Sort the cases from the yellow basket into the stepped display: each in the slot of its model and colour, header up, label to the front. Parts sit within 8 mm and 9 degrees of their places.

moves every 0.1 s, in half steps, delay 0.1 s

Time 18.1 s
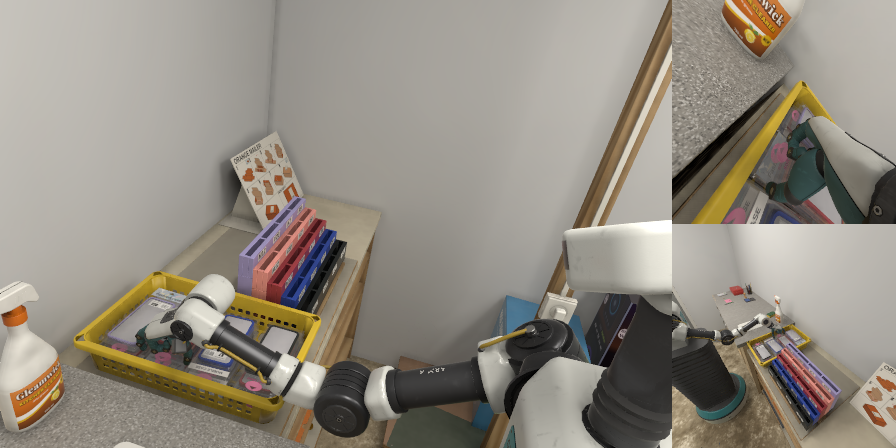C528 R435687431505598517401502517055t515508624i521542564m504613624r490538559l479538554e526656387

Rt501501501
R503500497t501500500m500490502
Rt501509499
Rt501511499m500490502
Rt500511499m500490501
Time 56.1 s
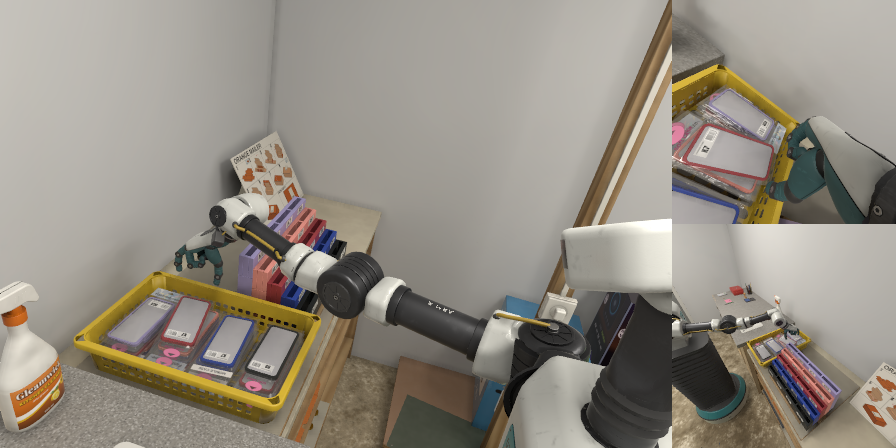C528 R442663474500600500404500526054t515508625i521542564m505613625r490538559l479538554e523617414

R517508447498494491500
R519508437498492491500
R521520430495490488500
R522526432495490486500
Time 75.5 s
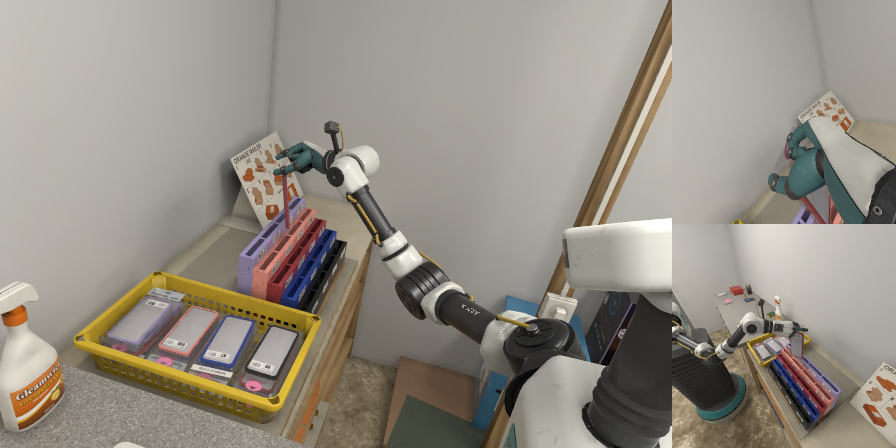C528 R480602516413549502490479597040t516519624i521542564m503606626r490538559l479538554e567635443

R560532576502536517500
R556530568501532516500
R548526557502526514500
R533518537502518511500
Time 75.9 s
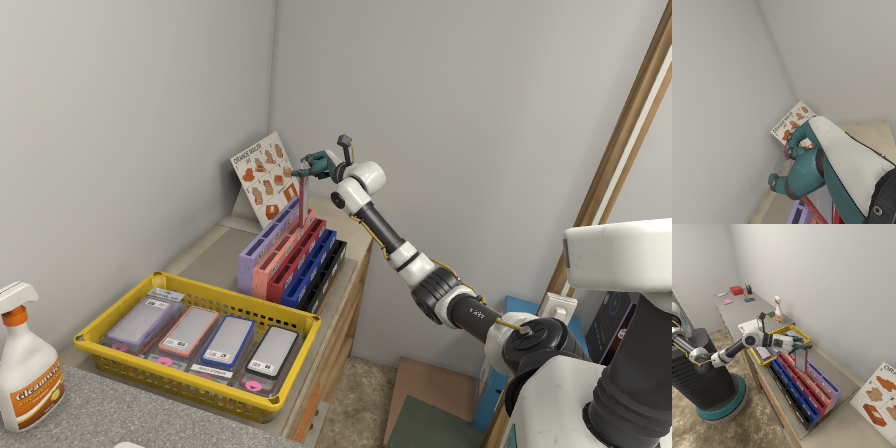C528 R492609532411539523516479596040t516519624i521542564m503606626r490538559l479538554e576638444

R521512521501512507500
R511502509
R505498503
hold
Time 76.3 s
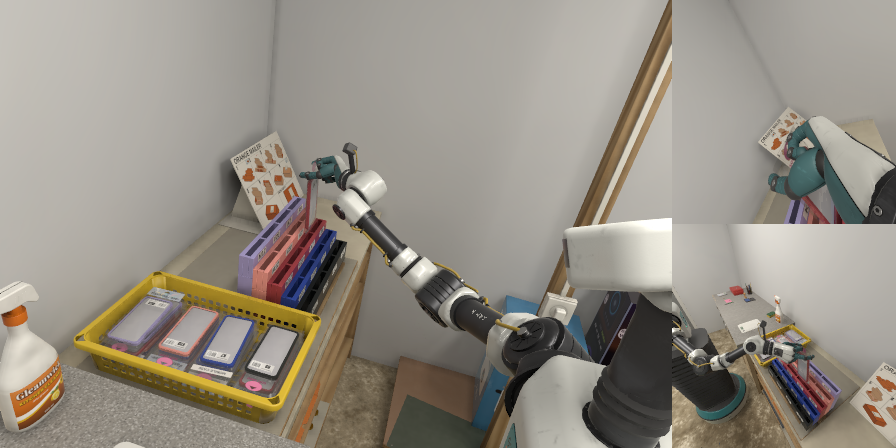C528 R497612539412534532526479594040t516519624i521542564m503606626r490538559l479538554e578639444

hold
hold
hold
R503496495
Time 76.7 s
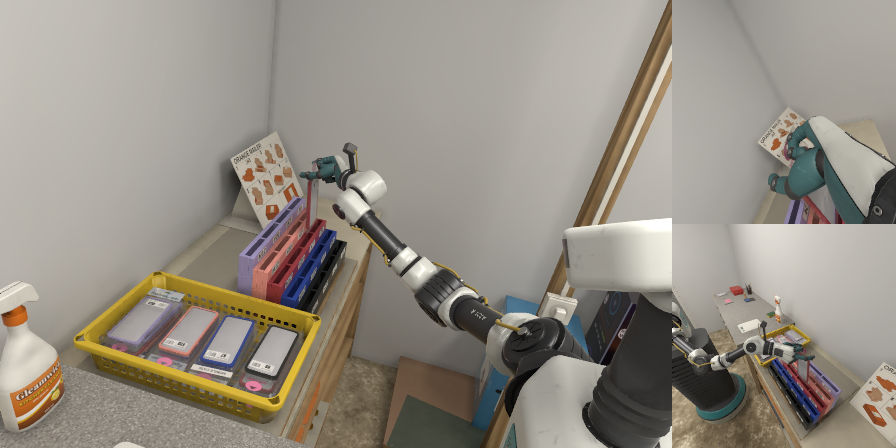C528 R497612539412534532526479594040t516519624i521542564m503606626r490538559l479538554e578639444

hold
hold
hold
R500496494
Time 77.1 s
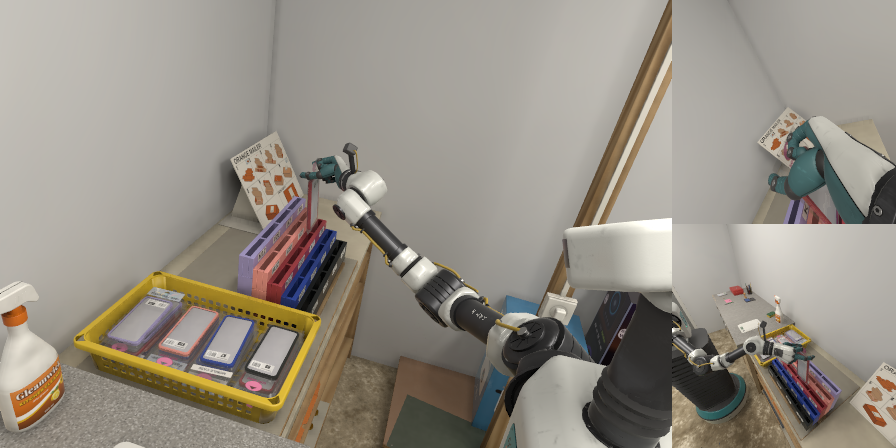C528 R497612539412534532526479594040t516519624i521542564m503606626r490538559l479538554e578639444

R499498496501500504500
R496502496501500507500
R495506497501500507500
R495506497503500506500
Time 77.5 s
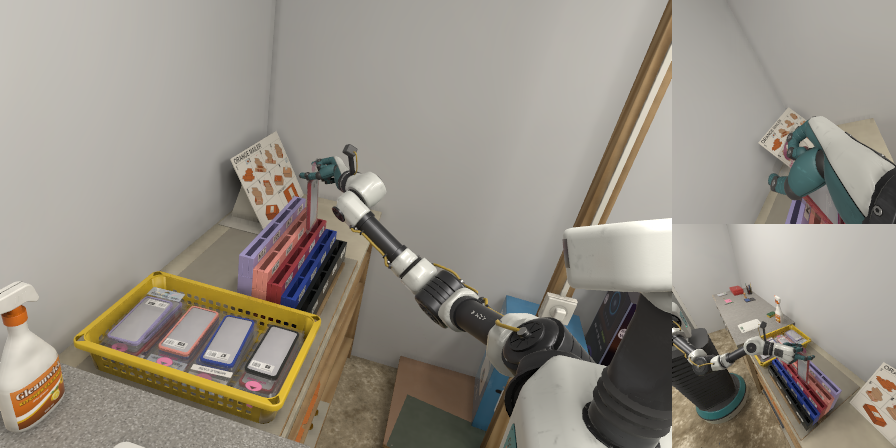C528 R496612539411532532527479594040t516519624i521542564m503606626r490538559l479538554e578639444

R497506497
R500508497
R502508496
R502508496
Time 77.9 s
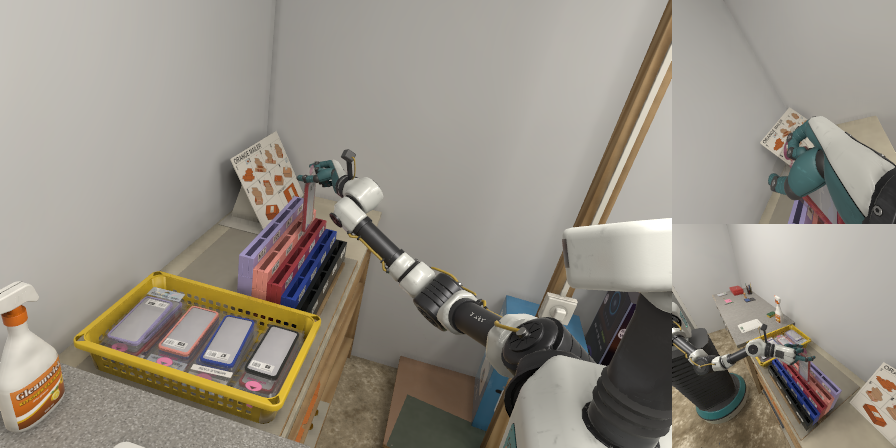C528 R495615539410530533527479594040t516519624i521542564m503606626r490538559l479538554e577641443

R502508496
R502508496
R503508495
R503508495
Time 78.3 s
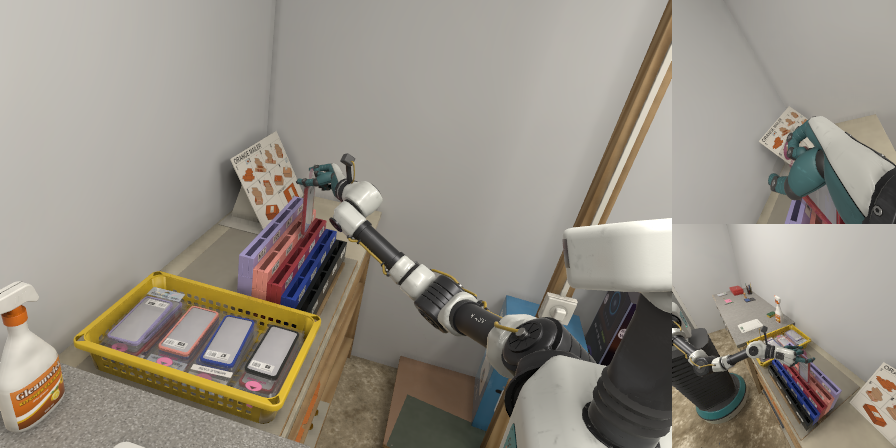C528 R495617539410530533527479594040t516519624i521542564m503606626r490538559l479538554e578642443

R503506497
R503508497
R500508494
R500506492
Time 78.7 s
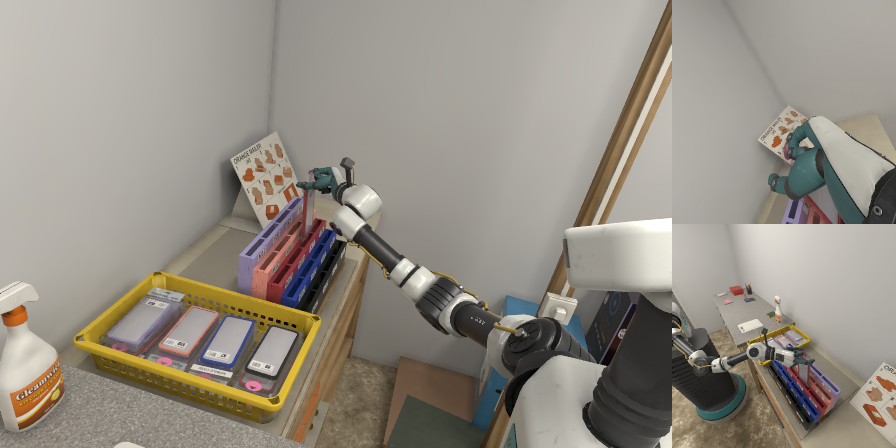C528 R495620539410530533527479594040t516519624i521542564m503606626r490538559l479538554e579643442

R500502492499500501500
R503502497496500501500
R504502502496500501500
R504504504496500501500
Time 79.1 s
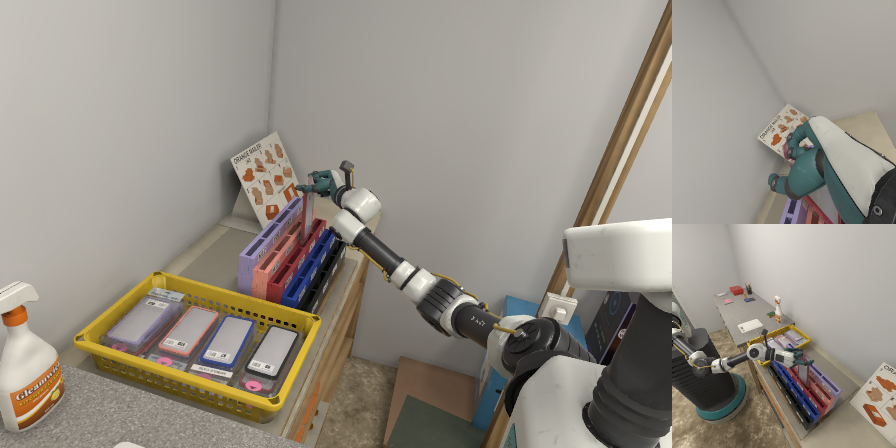C528 R495621539410529532527480594040t516519624i521542564m503606626r490538559l479538554e579643442

R505506506494500503500
R502494493500500500500
R499492490
hold
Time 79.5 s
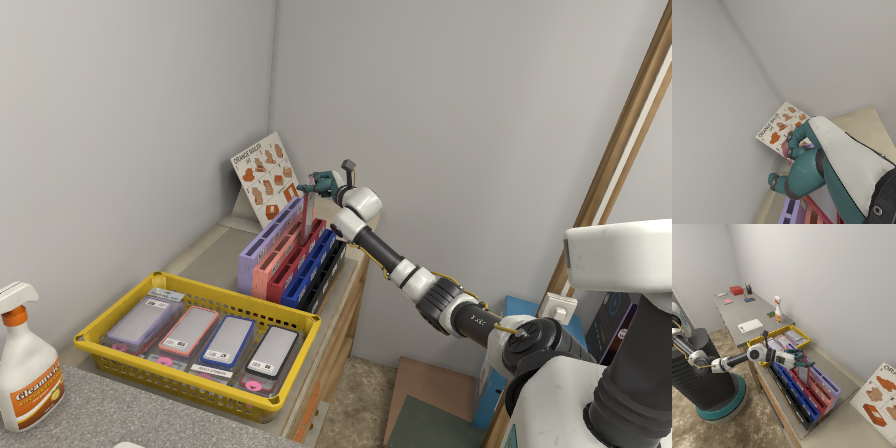C528 R496622540410529531527483595040t516519624i521542564m504607626r490538559l479538554e579643442

hold
hold
hold
R503486495
R503472495503500500500
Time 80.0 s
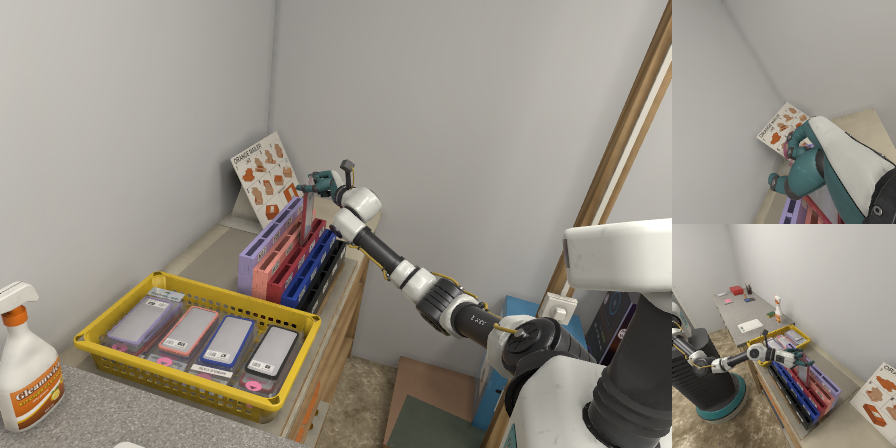C528 R495622539410530532527482595040t516519624i521542564m503606626r490538559l479538554e579643442

R503456495504500499500
R503450497504500499500
R503452497504500499500
R502464496
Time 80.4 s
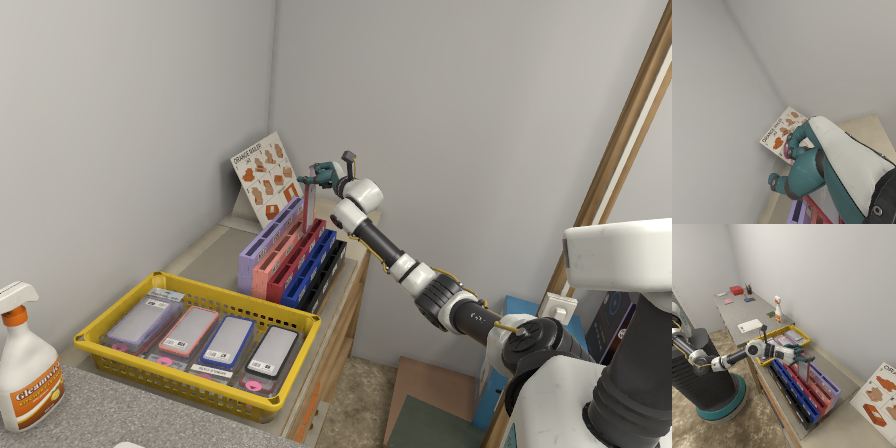C528 R495614539410529532527480594040t516519624i521542564m503606626r490538559l479538554e578641443

R503476495
hold
hold
hold
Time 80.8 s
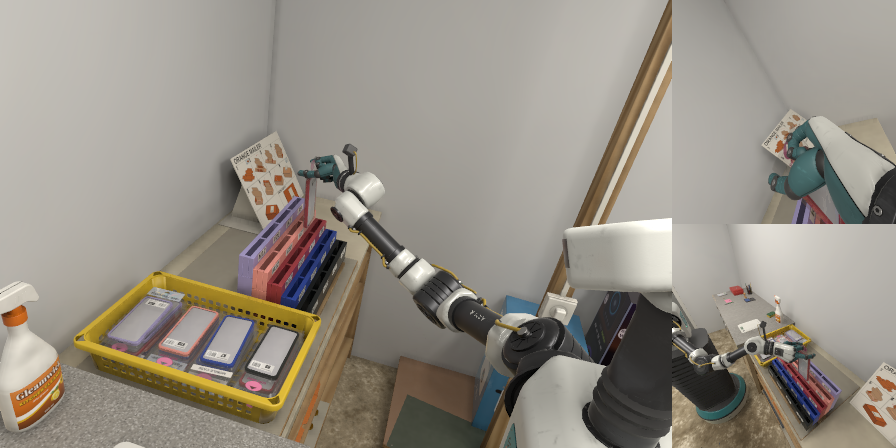C528 R495611539410530533527479594040t516519624i521542564m503606626r490538559l479538554e577639443

hold
R500500497503500500500
R499504496
R497508494
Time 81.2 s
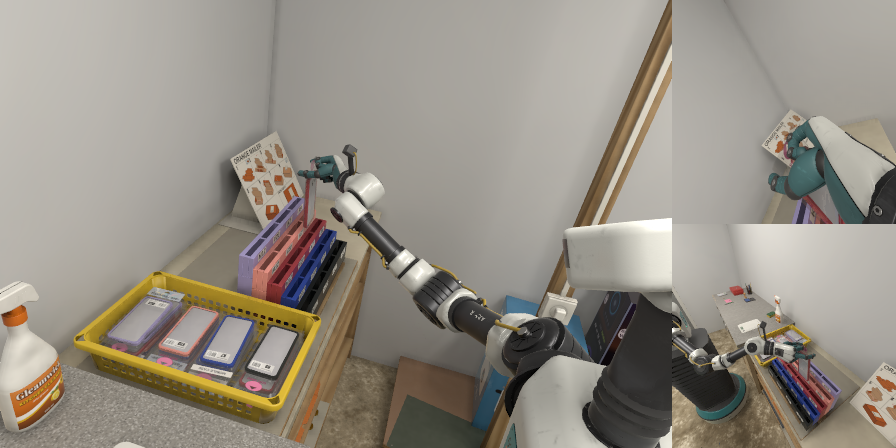C528 R495611539410529533527478594040t516519624i521542564m503606626r490538559l479538554e577640443

R499508493501500499500
R499508493
R500508494
R502508496
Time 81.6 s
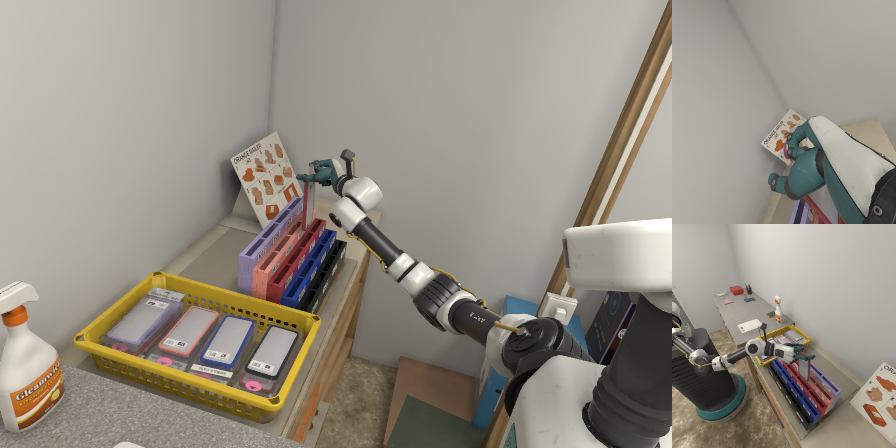C528 R495614539410529533527477594040t516519624i521542564m503606626r490538559l479538554e577641443

R503508497
R503508497
R502508496
R502508496
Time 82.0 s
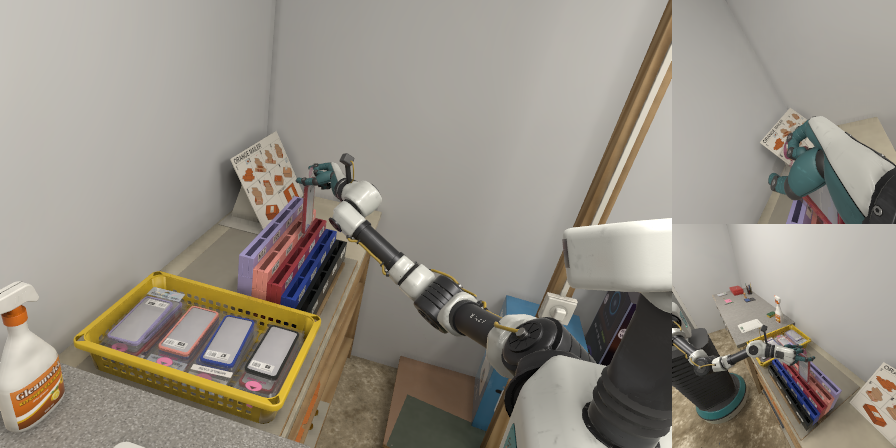C528 R495616539410530533527477594040t516519624i521542564m503606626r490538559l479538554e578642443

R502508496
R502508496
R502508496
R503508497
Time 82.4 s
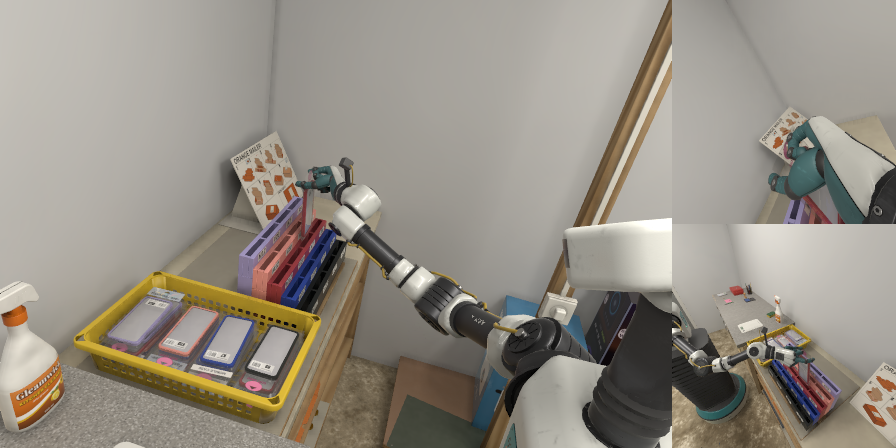C528 R495619539410529533527477594040t516519624i521542564m503606626r490538559l479538554e578643442

R503506495
R500504492
R500502492
R502502496497500503500
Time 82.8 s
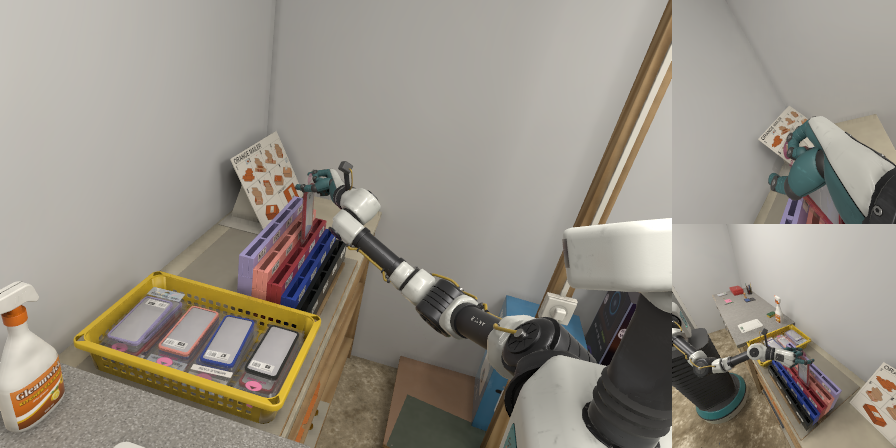C528 R494621538410529533527477594040t516519624i521542564m503606626r490538559l479538554e579644442

R504502502494500503500
R505502506494500503500
R507504507496500501500
R505506506496500501500
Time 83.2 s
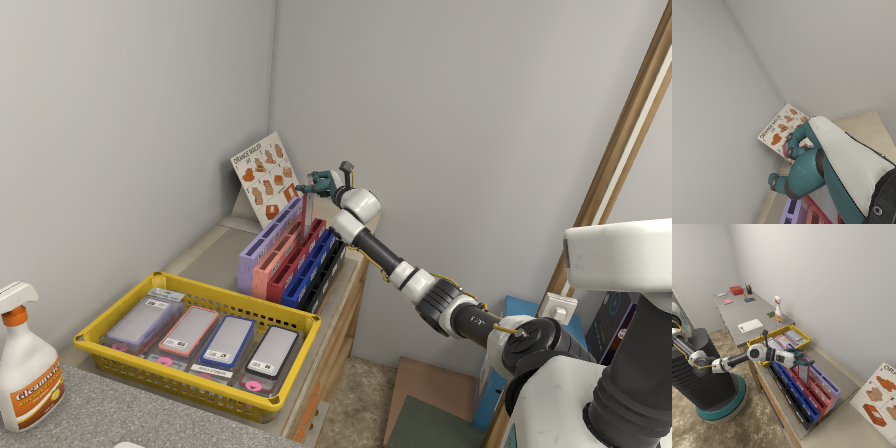C528 R495622539410529532527481594040t516519624i521542564m503607626r490538559l479538554e579643442

R500494492501500499500
hold
hold
hold
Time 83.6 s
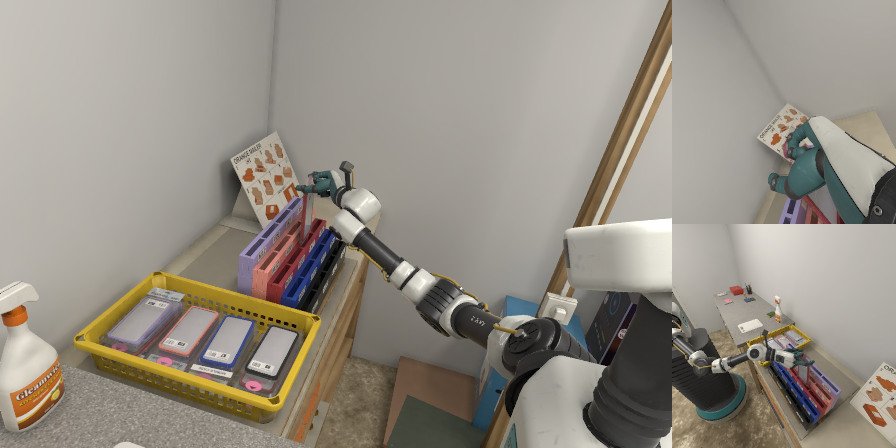C528 R495622539410530532527480594040t516519624i521542564m503607626r490538559l479538554e579643442

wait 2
R500486494
R500472494503500500500
R502456493
R503448495504500499500
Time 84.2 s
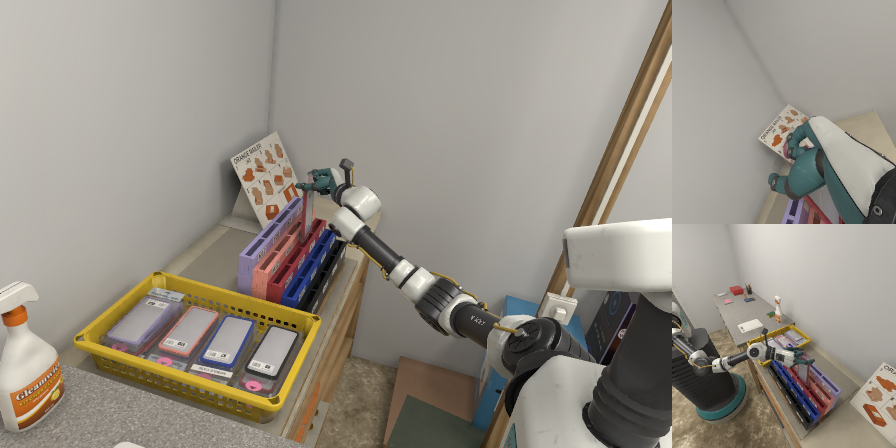C528 R495619539410529532527479594040t516519624i521542564m503606626r490538559l479538554e578643442

R502452493
R502462493503500500500
R503478495
R503488497
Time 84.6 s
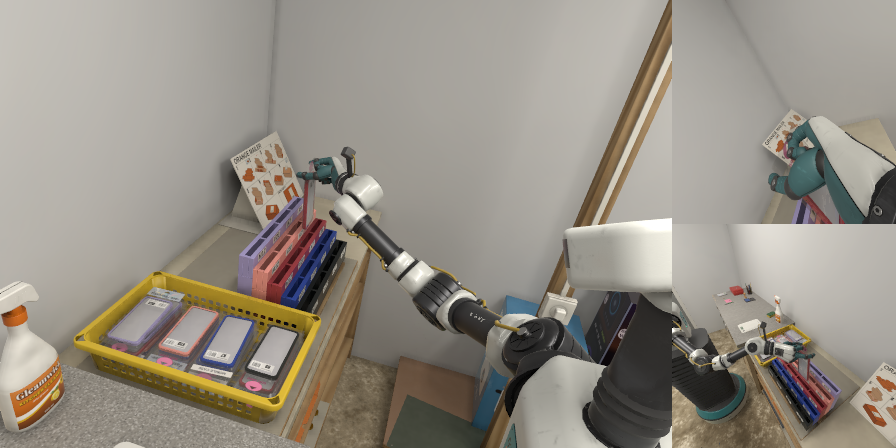C528 R495611538410529533527477594040t516519624i521542564m503606626r490538559l479538554e577640443

hold
hold
hold
R500498494
R500502494501502499500
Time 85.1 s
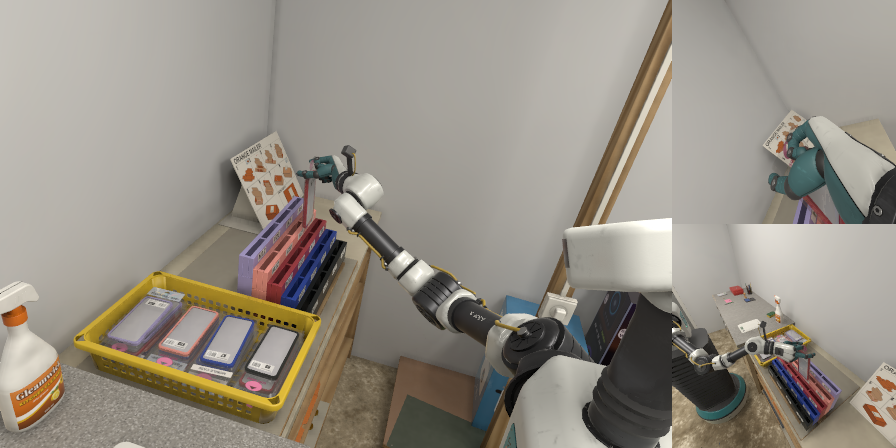C528 R495611539410529533527477594040t516519624i521542564m503606626r490538559l479538554e577640443

R499506493
R499508493501500499500
R499506493501500499500
R503506495
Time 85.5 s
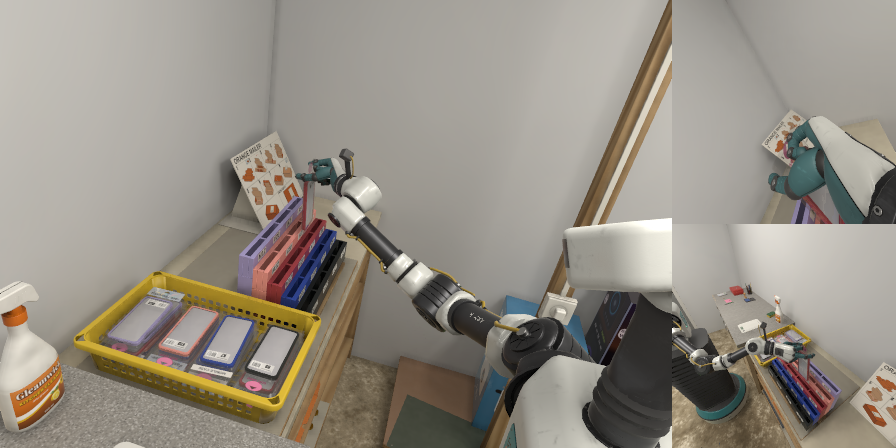C528 R494613538411530534527477593040t516519624i521542564m503606626r490538559l479538554e577641443

R503508495
R503508497
R502508496
R502508496
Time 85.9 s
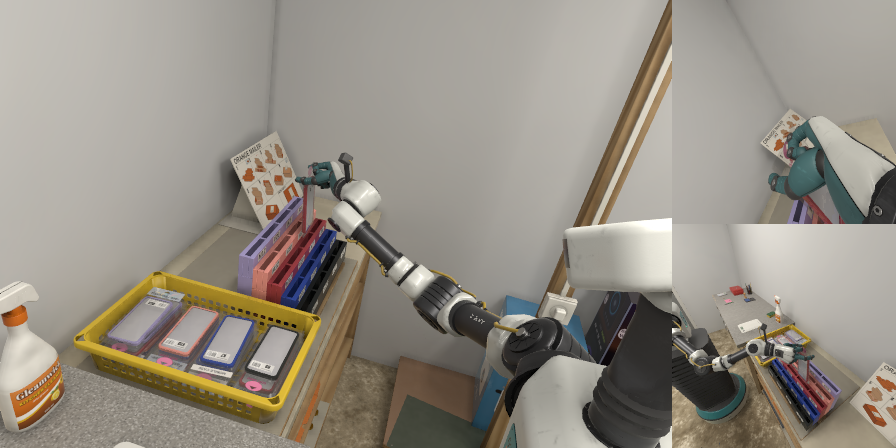C528 R494615538411530534528476593040t516519624i521542564m503606626r490538559l479538554e577642442

R502508496
R503506497
R503508497
R502508496
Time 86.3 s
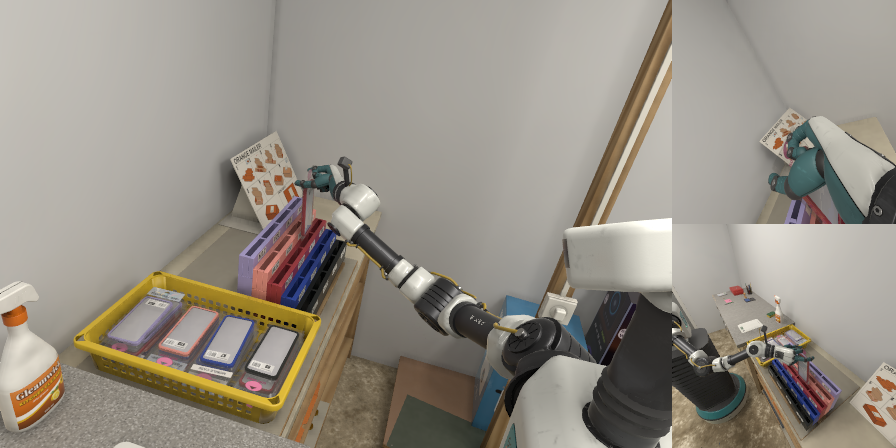C528 R494618538411530534527476593040t516519624i521542564m503606626r490538559l479538554e578643442

R502508496
R502506493
R500504492
R502502493499500501500
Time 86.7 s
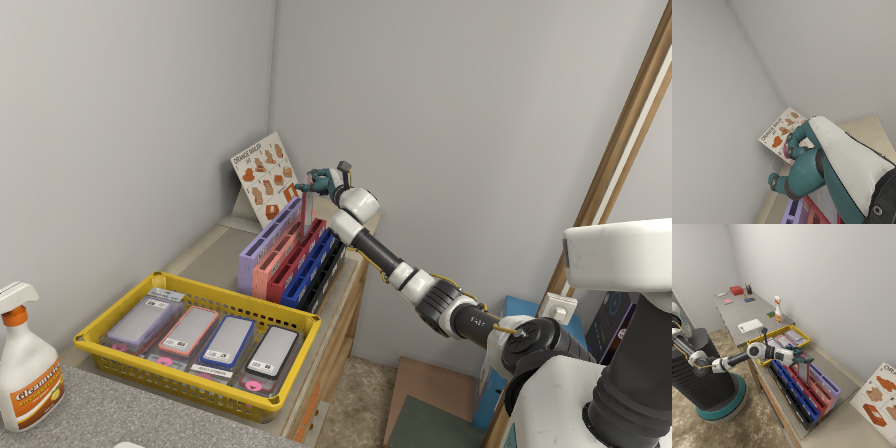C528 R494620538411530534527476593040t516519624i521542564m503606626r490538559l479538554e579644442

R503502497496500501500
R505502503494500503500
R505502506494500503500
R505502506496500501500
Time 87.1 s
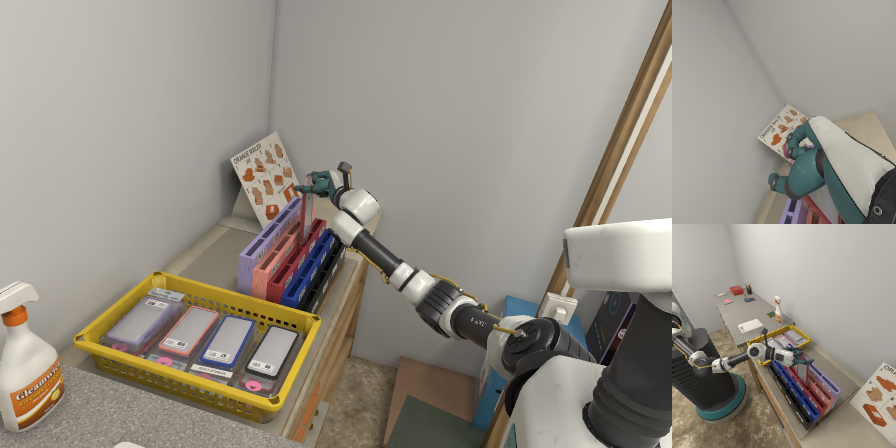C528 R494622538410530533528479594040t516519624i521542564m503606626r490538559l479538554e579644442

R505502506496500501500
R505502506496500501500
R502496496500500500500
hold
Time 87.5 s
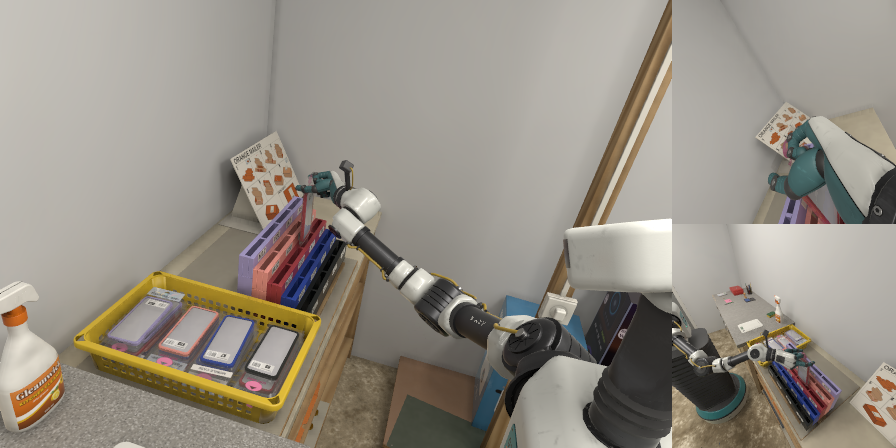C528 R495622540410530532528482594040t516519624i521542564m503607626r490538559l479538554e578643442

hold
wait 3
R502490496
R500480494503500500500
R502466493504500499500
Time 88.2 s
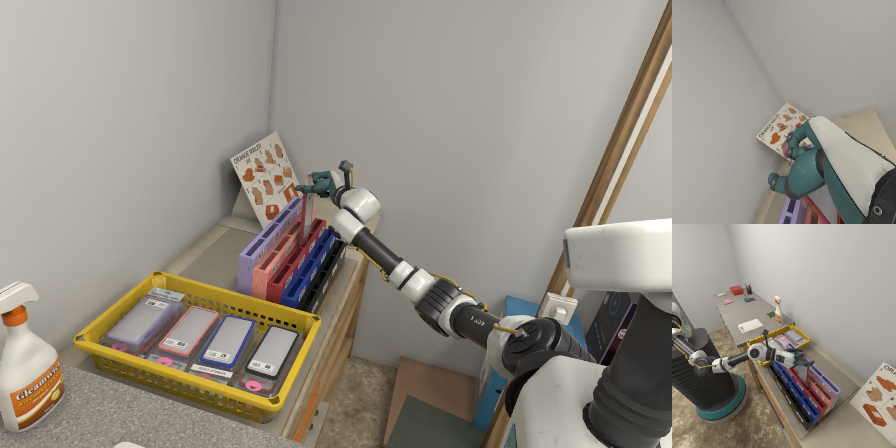C528 R495622539410530532528482594040t516519624i521542564m503606626r490538559l479538554e578643442

R500456492506500500500
R502450490506500500500
R499454490504500499500
R500464492504500499500
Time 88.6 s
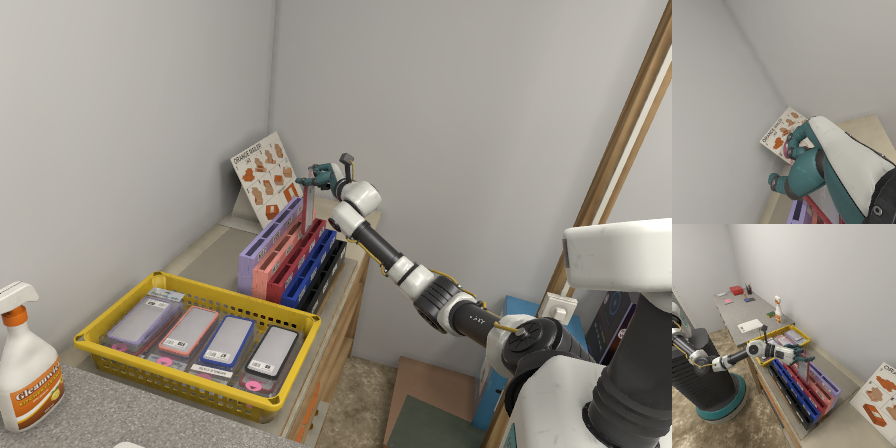C528 R494615538410529533528479594040t516519624i521542564m503606626r490538559l479538554e577642443

R500478494
R502486496503500500500
hold
hold
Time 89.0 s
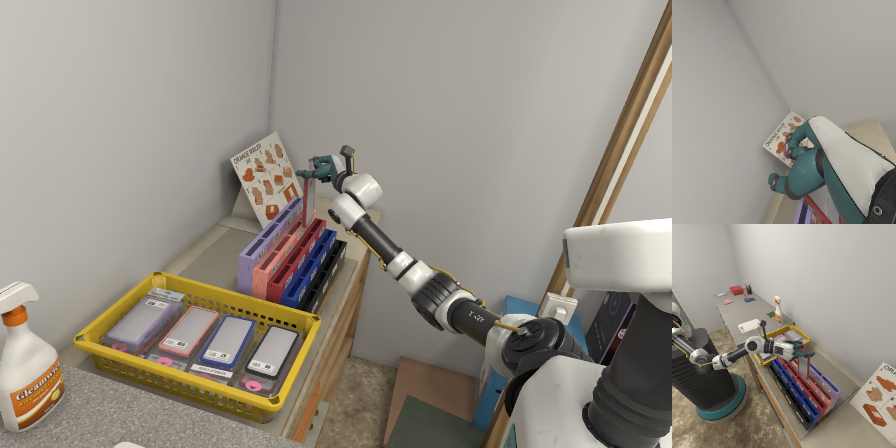C528 R494610538410529534528476593040t516519624i521542564m503606626r490538559l479538554e576640443

hold
R503498495
R503502495
R503506495
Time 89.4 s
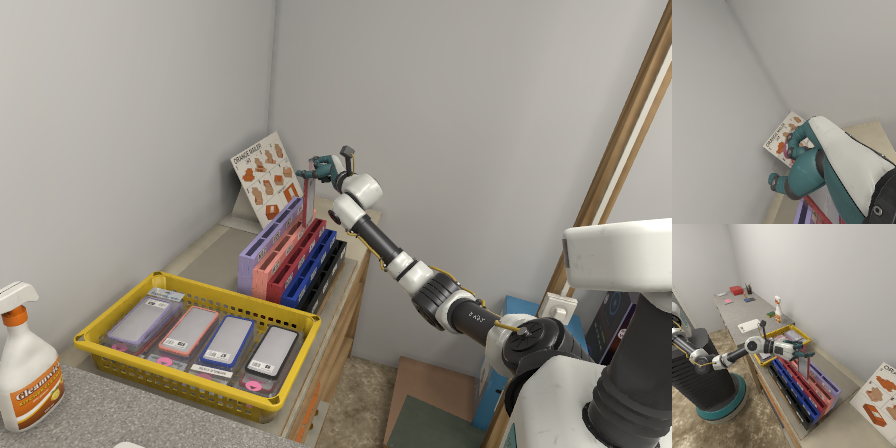C528 R494611538410529534528476593040t516519624i521542564m503606626r490538559l479538554e576640443

R503506495497500500500
R503506495
R503506495
R502508493500498500500
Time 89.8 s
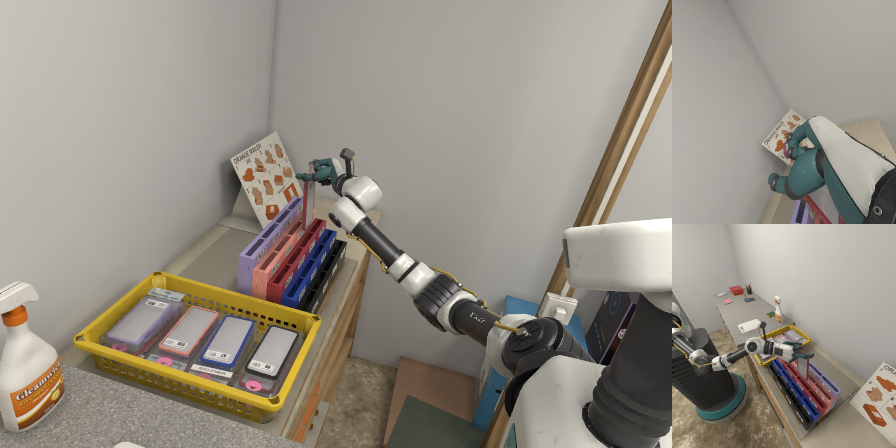C528 R494613537411529534528477593040t516519624i521542564m503606626r490538559l479538554e577641443

R502508496
R502508496
R502510496
R502508496
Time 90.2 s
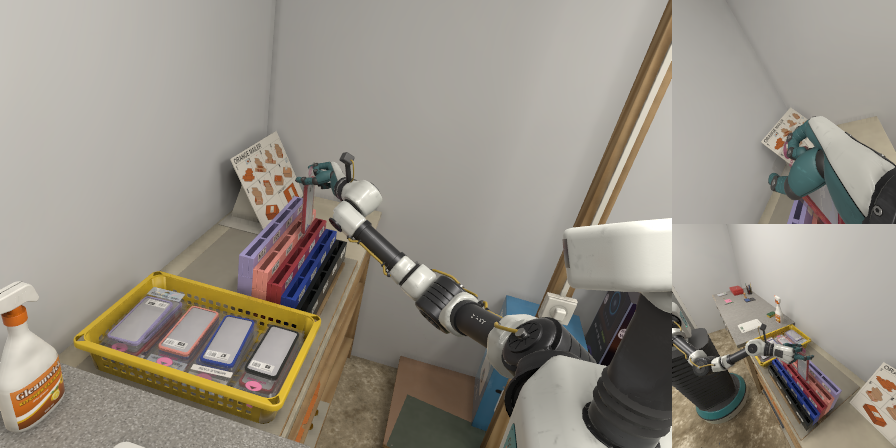C528 R494615537410530533527478594040t516519624i521542564m503606626r490538559l479538554e579642443

R503508497
R503508497
R502508496
R502508496
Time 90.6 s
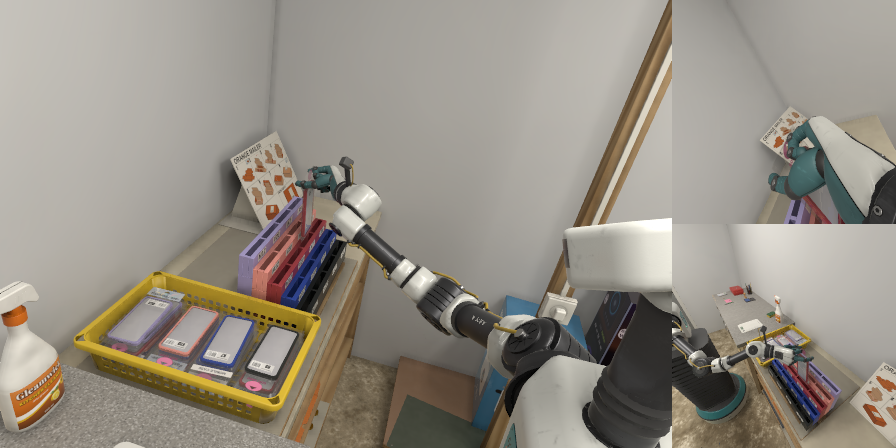C528 R494618537410529533527478594040t516519624i521542564m503606626r490538559l479538554e579643442

R502508496
R503508495
R503506495
R502504493
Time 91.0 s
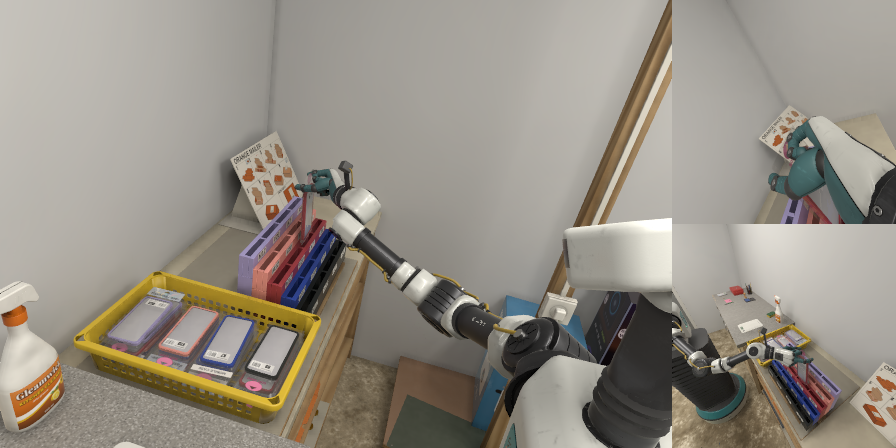C528 R494620537410530533527478594040t516519624i521542564m503606626r490538559l479538554e580644442

R500502492499500501500
R502504496496500501500
R504504502496500501500
R505502506496500501500
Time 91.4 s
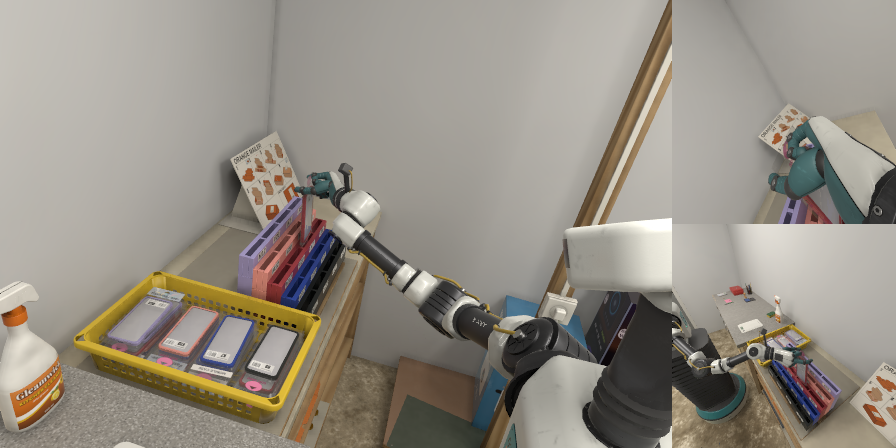C528 R494622537410529532527479594040t516519624i521542564m503607626r490538559l479538554e581644442

R505504506493500501500
R500496494500500500500
hold
hold
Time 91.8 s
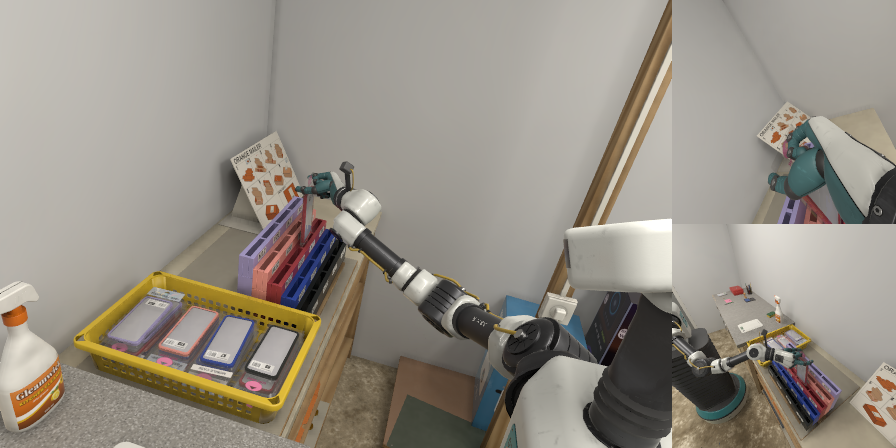C528 R495622537410530532527481594040t516519624i521542564m504607626r490538559l479538554e580644442

hold
R502496496
hold
R502494496
R501490499501502499500
R503484503
R504480504503500500500
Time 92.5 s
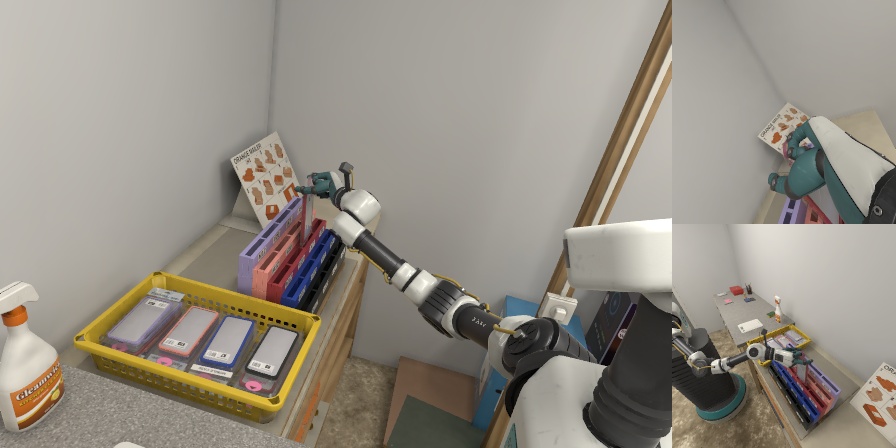C528 R495622537410530532527480594040t516519624i521542564m503606626r490538559l479538554e580644442

R505478506503500500500
R504480504504500499500
R504484502
R501490499
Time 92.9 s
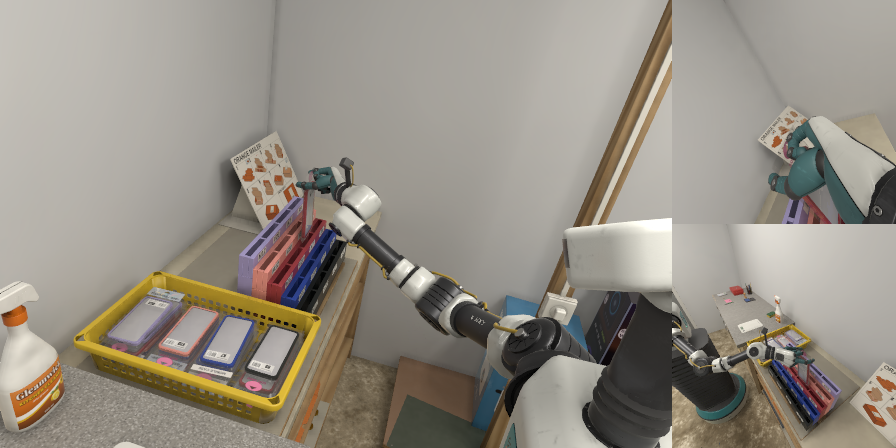C528 R495619539410530533527478594040t516519624i521542564m503606626r490538559l479538554e578643442

hold
hold
R503494497
hold
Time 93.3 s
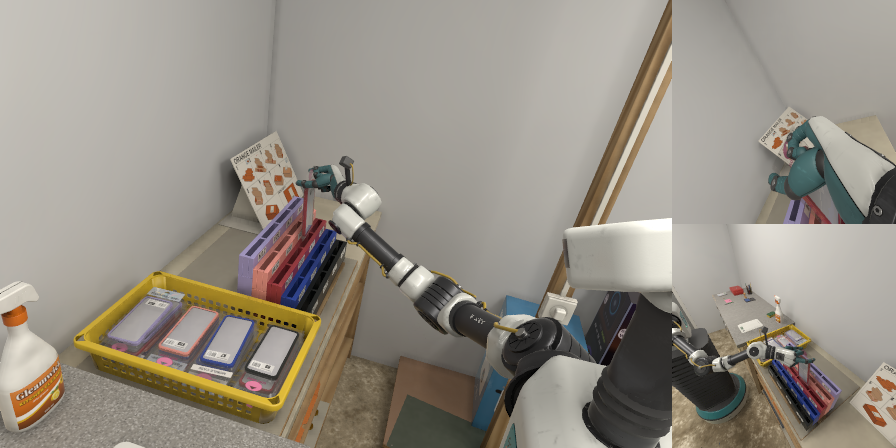C528 R495618539410530533527478594040t516519624i521542564m503606626r490538559l479538554e578642442

hold
hold
R505496493501502501500
R506496492
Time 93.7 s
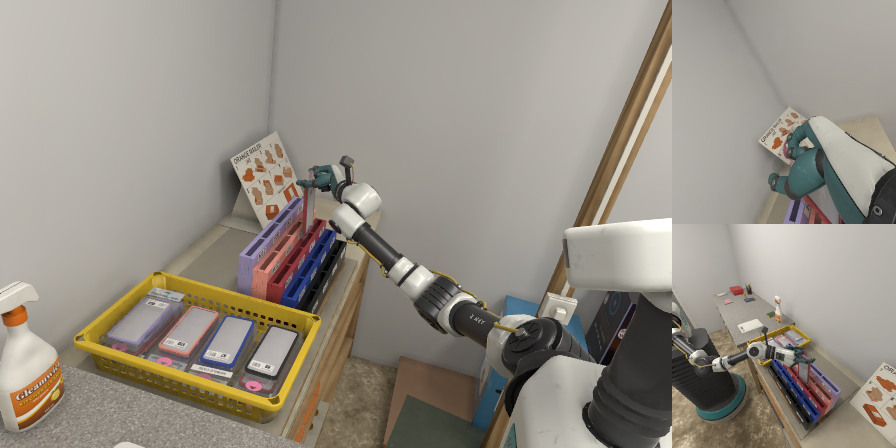C528 R495618540410530533527478594040t516519624i521542564m503606626r490538559l479538554e578642442

R505500493
R504504496
R502508496
R502508496
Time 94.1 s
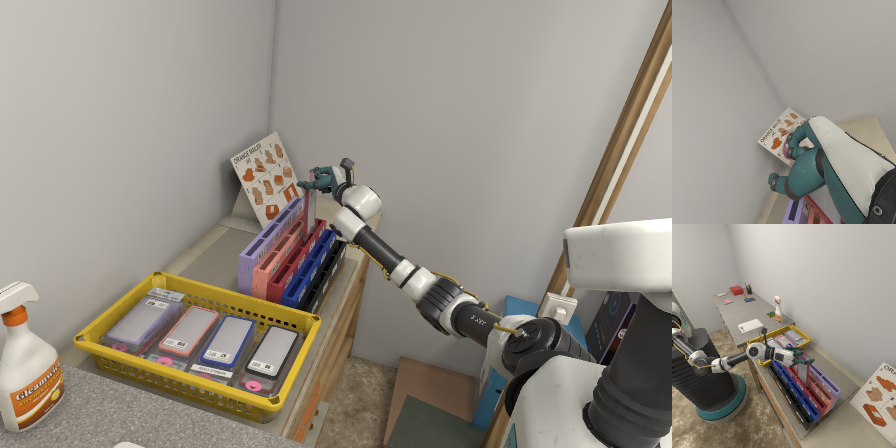C528 R496619539411529534528477593040t516519624i521542564m503606626r490538559l479538554e579643442

R502508496
R502508496
R502506493
R502504490
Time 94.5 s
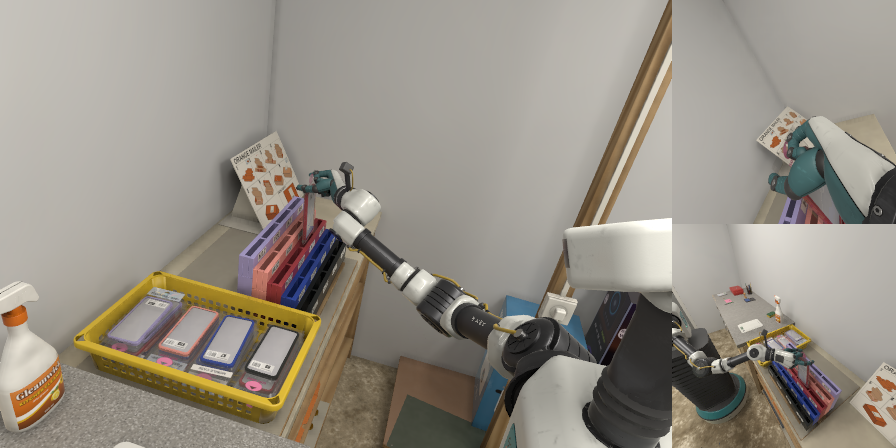C528 R495622539411529534528477593040t516519624i521542564m503606626r490538559l479538554e580644442

R503502495499500501500
R503502500496500501500
R504502504494500503500
R505502506494500503500
